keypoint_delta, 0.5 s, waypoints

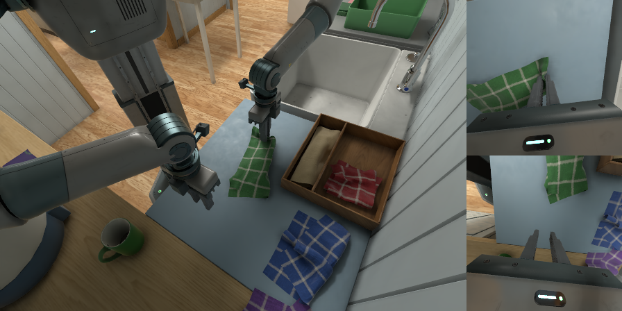R -140 558 265, 0 100 1, 83 0 -56, 30. L 46 650 550, 0 100 0, 55 0 83, 8. Base. Camera 669, -9 81 59, 99 11 0

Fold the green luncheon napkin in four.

R500500500500500500500500500 L503506503509499514492499489 B500500500
